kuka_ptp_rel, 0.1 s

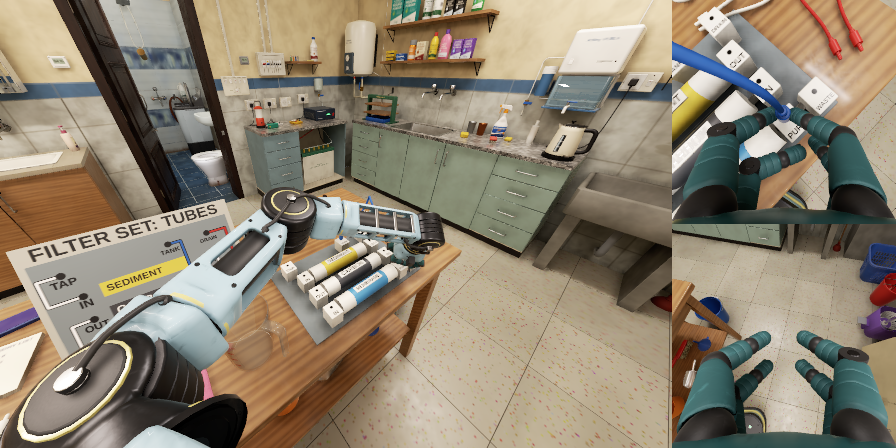R joints 47 62 -10 112 62 -96 114, 538 -380 311, 67 -1 -74, -1 -100 0, 26, tips 18 -21 131, 19 21 131, -19 21 131, -19 -20 131. L joints 95 23 -110 70 -113 73 -8, 654 203 88, 41 32 -85, 49 -87 -9, 8, tips 18 11 130, 19 -13 130, -19 16 115, -19 37 132. Torso joints 652. Base. Head 37 34. Camera 125 52 570, 66 50 -57, 60 -80 0

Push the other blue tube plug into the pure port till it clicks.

L: PTP_REL {A1 -0.20, A2 0.08, A3 -0.21, A4 0.32, A5 -0.52, A6 -0.34, A7 0.71}
L: GRIP(0.0)
